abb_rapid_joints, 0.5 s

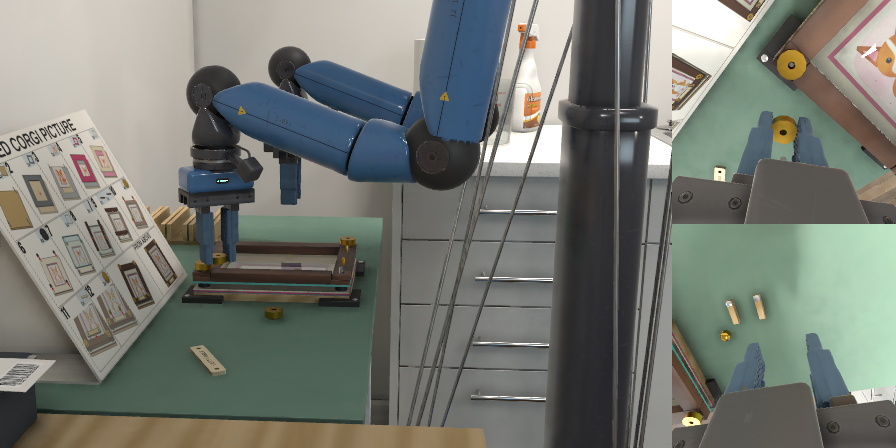R joints 5 -9 119 0 -110 -4, 370 -239 92, 0 0 -100, -1 -100 0, 42. L joints -15 2 106 0 -108 -44, 430 124 81, 1 1 -100, -86 -52 -1, 23. Torso joints 739. Base. Camera 176 1348 418, 7 -97 -23, -100 -7 0
T_ROB_R: MoveAbsJ [4.7,-9.0,119.3,0.0,-110.1,-4.1], vmax, fine, tool0;
T_ROB_R: g_MoveTo 42.2;
T_ROB_L: MoveAbsJ [-15.0,1.6,106.3,-0.5,-107.6,-44.0], vmax, fine, tool0;
T_ROB_L: g_MoveTo 23.1;
Set_torso [739.4];
Set_base [0.0,0.0,0.0];

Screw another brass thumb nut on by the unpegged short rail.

T_ROB_R: MoveAbsJ [4.7,-9.0,119.3,0.0,-110.1,-4.0], vmax, fine, tool0;
T_ROB_L: MoveAbsJ [-29.2,11.4,98.4,-0.4,-110.1,-19.8], vmax, fine, tool0;
T_ROB_L: g_MoveTo 12.7;
Set_base [-0.1,0.0,0.0];
